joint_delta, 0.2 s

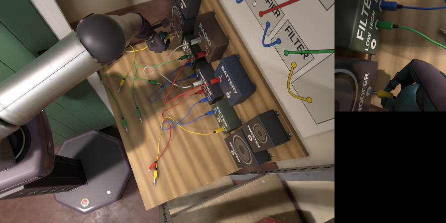R joints -11 76 35 74 83 -38 32, 663 312 92, 64 55 -54, 2 -71 -71, 1, tips 16 35 124, 17 57 127, 6 45 63, -10 43 56, -22 42 51. Torso joints 840. Base. Camera 404 -233 892, 15 27 -95, 92 -38 4

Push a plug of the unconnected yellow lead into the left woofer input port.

R497502483497451523523499t501519493i502480492m500500500r500499500l500500500 B500500500
